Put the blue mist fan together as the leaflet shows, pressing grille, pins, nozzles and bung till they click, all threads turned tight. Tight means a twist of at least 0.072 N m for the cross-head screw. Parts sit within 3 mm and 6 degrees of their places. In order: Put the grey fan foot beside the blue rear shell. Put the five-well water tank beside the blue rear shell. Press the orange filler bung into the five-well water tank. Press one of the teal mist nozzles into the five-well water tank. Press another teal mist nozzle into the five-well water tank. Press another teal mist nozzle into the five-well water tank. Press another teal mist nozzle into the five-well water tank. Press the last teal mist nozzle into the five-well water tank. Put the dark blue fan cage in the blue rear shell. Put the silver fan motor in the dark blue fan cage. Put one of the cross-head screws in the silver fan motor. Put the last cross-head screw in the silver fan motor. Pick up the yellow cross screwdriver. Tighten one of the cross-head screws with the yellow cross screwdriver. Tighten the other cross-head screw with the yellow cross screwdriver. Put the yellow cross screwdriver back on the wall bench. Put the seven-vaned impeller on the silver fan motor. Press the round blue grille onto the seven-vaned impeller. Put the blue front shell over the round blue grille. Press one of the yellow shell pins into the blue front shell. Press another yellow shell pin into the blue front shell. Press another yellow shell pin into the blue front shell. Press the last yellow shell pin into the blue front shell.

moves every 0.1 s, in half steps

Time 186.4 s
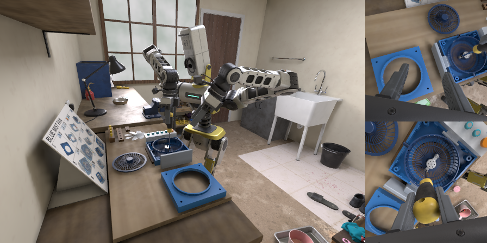C522 R488580447500600500531500595032e459503509 L513563404446584505510500600056e609527428

R499494501501458499500
R499494501500410500500
R499498499500390500500
R500500497500388500500
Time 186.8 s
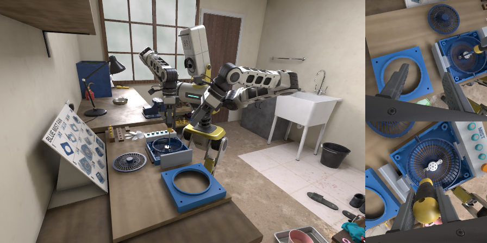C522 R488579447500600500478500598032e454507508 L513563404446584505510500600056e609527428

R500500500500386500500
R500500500500386500500e474526490
R500500500500386500500
R501500499500386500500
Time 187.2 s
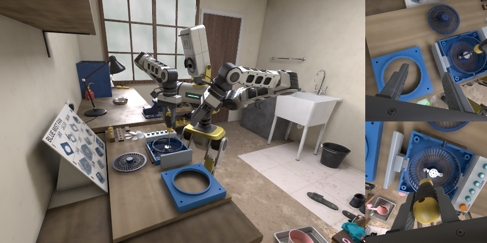C522 R488579446500600500418500557032e448514505 L513562404446584505510500600056e609527428

R501502499500386500500
R501502499500386500500
R500500500500386500500e485526492
R500500500500386500500
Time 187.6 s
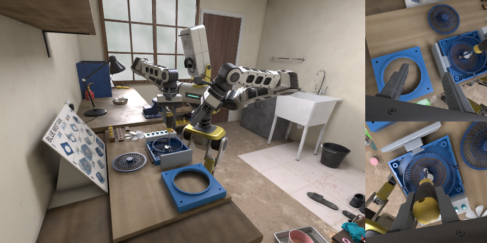C522 R488579446499600500406499465032e444520503 L513563404446584505510500600056e609527428

R501500501500386500500
R501500501501386499500
R501500499501386499500e490524491
R501500499500386500500
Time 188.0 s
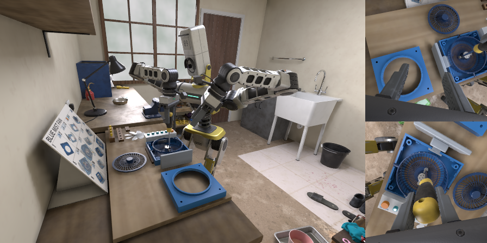C522 R488579446500600500465500406032e441526500 L513562404446584505510500600056e609527428

R501500501500386500500
R501502501500386500500
R500500500500386500500
R500500500500386500500e497516495
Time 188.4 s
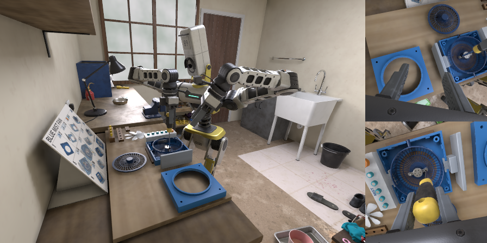C522 R489579446500600500548500412032e439532498 L513563404446584505510500600056e609527428

R501500501500386500500
R500502503500392500500
R499508501500432500500
R500514500500476500500
